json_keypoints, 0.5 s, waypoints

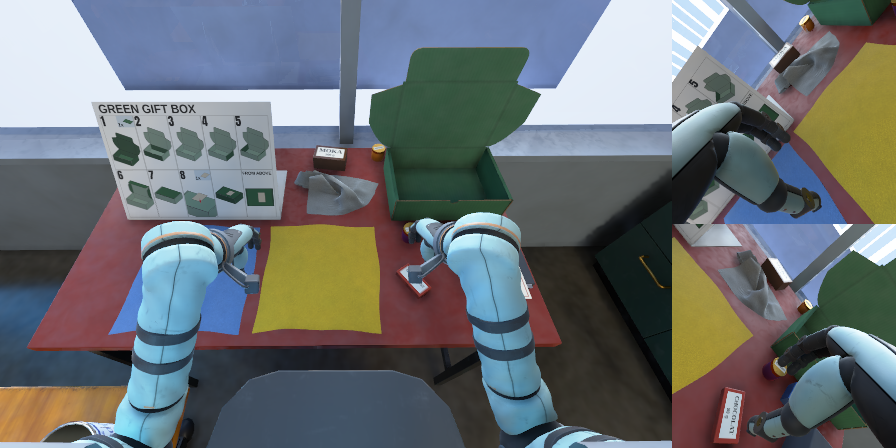R 370 -159 972, 0 -1 -100, 99 13 0, 56, tips 13 5 105, 18 73 106, 3 74 105. L 353 159 979, 0 0 -100, -99 13 0, 55, tips 13 -5 105, 18 -72 106, 4 -73 105. Base. Head 0 52. Camera 85 0 1465, 58 0 -81, 0 -100 0
{"right": {"points": [369.6, -157.9, 1092.4, 332.2, -163.9, 972.4, 407.5, -154.4, 972.5], "thumb": [12.7, 4.8, 104.6], "index": [17.7, 72.9, 105.5], "middle": [3.5, 73.6, 105.3]}, "left": {"points": [352.7, 158.5, 1098.8, 315.3, 163.6, 978.8, 390.0, 153.9, 978.8], "thumb": [12.9, -4.9, 104.6], "index": [17.7, -72.4, 105.5], "middle": [3.5, -73.3, 105.3]}, "base": [0.0, 0.0, 0.000], "head": [-0.002, 0.909]}

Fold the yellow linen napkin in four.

{"right": {"points": [335.7, -114.0, 1048.9, 309.0, -122.8, 928.7, 363.3, -104.7, 929.0], "thumb": [12.7, 15.3, 104.5], "index": [17.7, 63.0, 105.4], "middle": [3.5, 62.2, 105.2]}, "left": {"points": [329.7, 159.5, 1052.7, 302.1, 168.0, 932.7, 357.4, 150.2, 932.8], "thumb": [12.9, -14.8, 104.6], "index": [17.7, -62.5, 105.4], "middle": [3.5, -62.2, 105.2]}, "base": [0.2, -0.2, 0.000], "head": [0.003, 0.914]}
